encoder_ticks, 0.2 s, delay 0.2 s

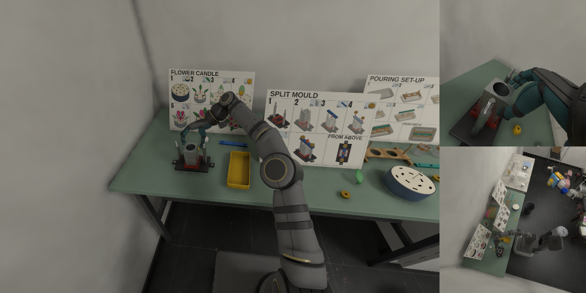R joints -1 60 53 41 8 81 -55, 497 315 101, -34 20 -92, 3 98 20, 55, tips 13 6 104, 20 74 105, 6 73 105. Torso joints 427. Base. Camera 22 166 553, 72 6 -69, 9 -100 0
2040,2726,2646,2515,2136,2968,1425,55,13,6,104,20,74,105,6,73,105,427,0,0,2048

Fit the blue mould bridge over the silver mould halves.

2080,2639,2624,2559,2121,2911,1474,58,13,4,104,20,75,105,5,75,105,427,0,0,2048
